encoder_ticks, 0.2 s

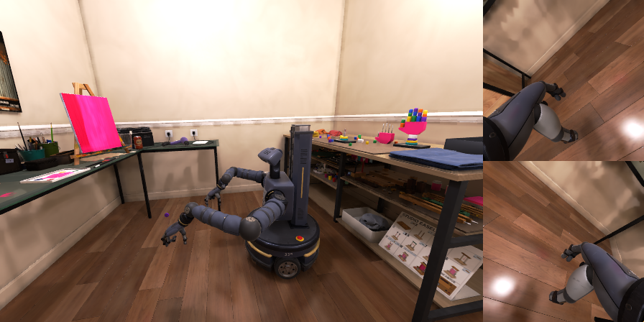R joints 94 30 -82 117 61 -92 81, 499 -44 385, 0 0 -100, 100 7 0, 76, tips 15 1 124, 24 92 125, 6 93 125, -10 40 66, -21 39 60. L joints 106 62 -101 91 76 -63 37, 622 371 384, 0 0 -100, -100 -7 0, 76, tips 15 -1 124, 24 -92 125, 6 -92 125, -10 -40 66, -22 -39 60. Torso joints 14. Base. Camera 241 1146 1009, 3 -97 -24, -100 -2 -3
3113,2387,1118,3382,2737,996,2968,76,15,1,124,24,92,125,6,93,125,-10,40,66,-21,39,60,3255,2757,901,3087,2911,1337,2472,76,15,-1,124,24,-92,125,6,-92,125,-10,-40,66,-22,-39,60,14,0,0,2048

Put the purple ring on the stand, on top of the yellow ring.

3113,2387,1118,3381,2736,996,2968,76,15,1,124,23,92,125,6,93,125,-10,41,66,-21,39,59,3254,2757,901,3086,2911,1337,2472,76,15,-1,124,24,-92,125,6,-92,125,-10,-40,66,-21,-39,59,14,55,0,2049
